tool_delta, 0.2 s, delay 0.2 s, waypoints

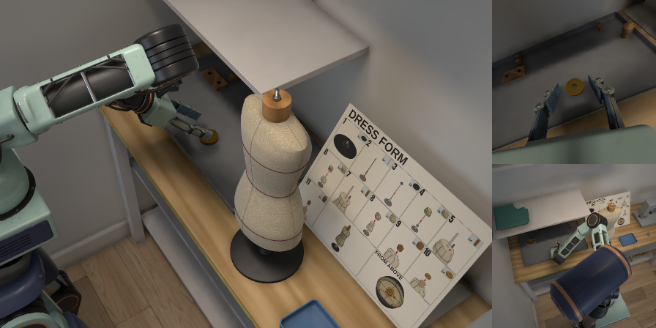R -112 1092 1097, 65 70 30, 42 -1 -91, 68. Base. Camera 1168, 1 75 66, 100 -1 0

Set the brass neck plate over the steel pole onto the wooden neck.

R497497504501500500500 B500500500
